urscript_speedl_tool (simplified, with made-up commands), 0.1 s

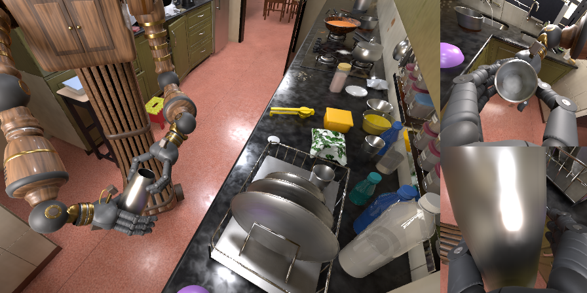R -247 630 343, 68 60 41, 59 -12 -80, 118, tips 0 -69 145, 23 67 147, 0 67 147, -23 67 147. L -226 536 381, -47 30 -83, -88 -27 40, 60, tips 0 41 145, 23 -29 146, 0 -37 147, -23 -35 147. Camera 721, 0 71 71, 100 0 0

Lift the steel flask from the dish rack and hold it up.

right: speedl(in_tool([0.009, 0.003, 0.003, 0.00, 0.00, 0.00]), a=5)
right: rq_move(17)
right: set_thumb([0.000, 0.000, 0.000])
right: set_index([0.000, 0.000, 0.000])
right: set_middle([0.000, 0.000, 0.000])
right: set_ring([0.000, 0.000, 0.000])
left: speedl(in_tool([0.000, 0.000, 0.000, 0.00, 0.00, 0.00]), a=5)
left: rq_move(164)
left: set_thumb([0.000, 0.000, 0.000])
left: set_index([0.000, 0.000, 0.000])
left: set_middle([0.000, 0.000, 0.000])
left: set_ring([0.000, 0.000, 0.000])
